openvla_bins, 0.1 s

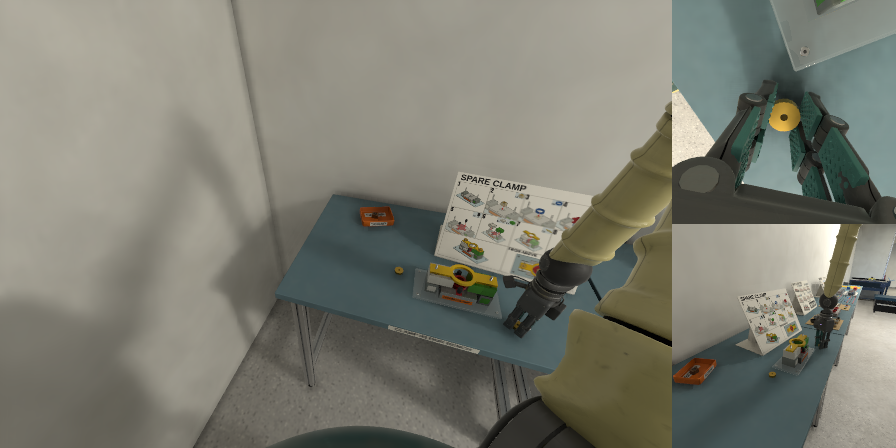R 496 270 726, 0 77 63, 82 -37 44, 24. Base. Camera 697, 0 -78 -63

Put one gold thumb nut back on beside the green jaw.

126 117 124 128 115 117 44 128 128 128
